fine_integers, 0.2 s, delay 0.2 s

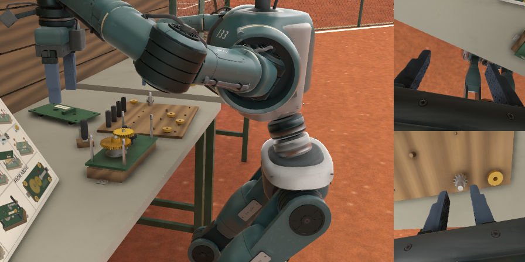R 393 -550 105, -1 0 -100, 100 -5 -1, 31. L 416 322 317, 0 0 -100, 0 -100 0, 80. Base. Camera 118 1154 559, 5 -93 -35, -100 -6 2
39337,-55007,10546,-22704,-21618,97,3066,41640,32179,31700,31402,33,-47,8000,0,0,0

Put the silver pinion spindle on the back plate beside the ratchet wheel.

39355,-55565,8846,-22681,-21686,172,3066,41651,32198,31687,31403,34,-53,8000,-9,-2,0
